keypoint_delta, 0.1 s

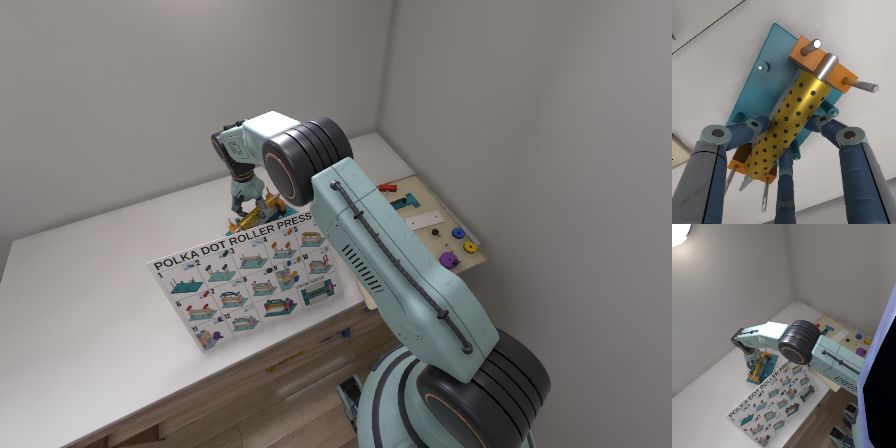R -256 649 518, -2 100 -3, -82 0 57, 45, tips 0 -26 147, 26 19 150, -26 18 149. Base. Head -26 54. Camera 732, 0 81 58, 100 0 0

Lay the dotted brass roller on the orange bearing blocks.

R500499500487501508511501491t500506498i498495499m501497500 B500500500
